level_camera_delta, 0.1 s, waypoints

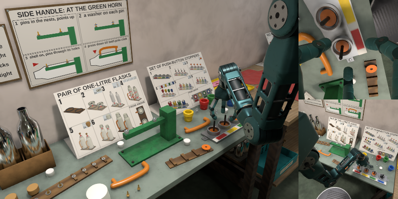R 307 542 906, 0 100 1, -26 1 -97, 62, tips 0 -40 152, 34 20 153, -34 20 153. Base. Camera 1391, -2 44 90, 100 5 0

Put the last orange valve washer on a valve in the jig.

R436528428499490500501t500500500i500500500m500500500
